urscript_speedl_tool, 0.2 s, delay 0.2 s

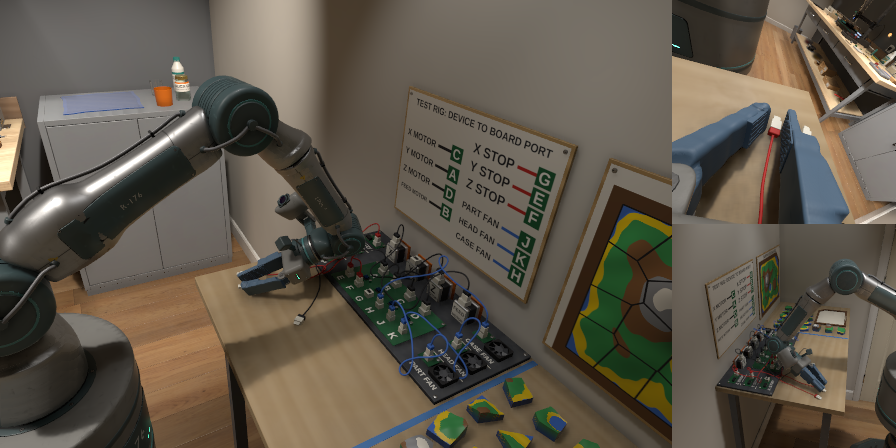R -175 607 812, -88 47 -7, -18 -19 97, 19. Base. Camera 628, 2 49 87, 100 -5 0

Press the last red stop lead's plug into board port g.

speedl(in_tool([0.000, 0.000, 0.000, 0.01, 0.01, 0.01]), a=5)
rq_move(255)
set_base([0.000, 0.000, 0.00])
